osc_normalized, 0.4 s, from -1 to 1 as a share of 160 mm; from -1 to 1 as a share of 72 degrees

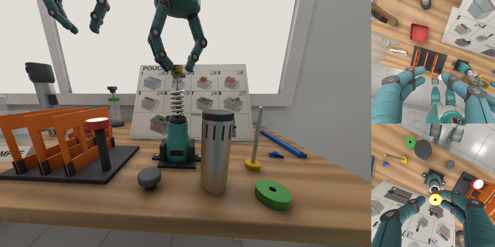R 466 -51 219, 0 0 -100, -24 97 0, 30, tips 0 -24 145, 12 23 146, -12 23 147. L 545 155 307, 0 0 -100, 0 -100 0, 31, tips 0 25 145, 12 -23 146, -12 -23 146. Base. Camera 189 -16 166, 95 -17 -26, -17 -98 0

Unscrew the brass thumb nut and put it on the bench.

[-0.002, 0.006, 0.000, -0.001, -0.006, 0.018, 0.73, 0.000, 0.031, 0.000, 0.000, -0.033, 0.000, 0.000, -0.021, -0.003, 0.000, 0.000, 0.000, 0.000, 0.000, 0.000, 0.50, 0.000, 0.000, 0.000, 0.000, 0.000, 0.000, 0.000, 0.000, 0.000, 0.000, 0.000, 0.000]
